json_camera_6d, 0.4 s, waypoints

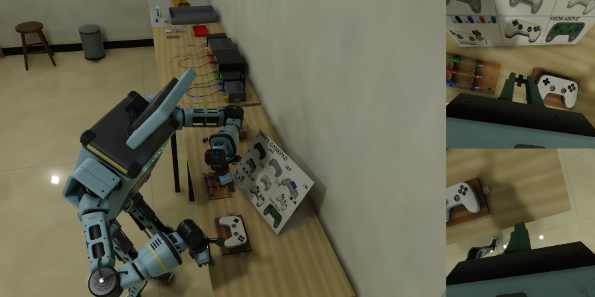R -44 433 1417, 33 70 64, 12 64 -76, 0. L 39 176 1697, 34 67 66, 22 62 -75, 23. Base. Camera 1364, 2 -77 -64
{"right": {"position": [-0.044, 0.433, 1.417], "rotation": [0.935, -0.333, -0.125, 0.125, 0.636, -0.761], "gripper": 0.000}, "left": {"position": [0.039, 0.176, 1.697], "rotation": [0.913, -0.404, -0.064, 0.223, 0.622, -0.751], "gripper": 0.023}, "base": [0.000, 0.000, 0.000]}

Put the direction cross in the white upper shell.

{"right": {"position": [-0.044, 0.432, 1.416], "rotation": [0.938, -0.327, -0.118, 0.126, 0.634, -0.763], "gripper": 0.000}, "left": {"position": [0.058, 0.270, 1.671], "rotation": [0.914, -0.400, -0.063, 0.218, 0.617, -0.756], "gripper": 0.015}, "base": [0.000, 0.000, 0.000]}
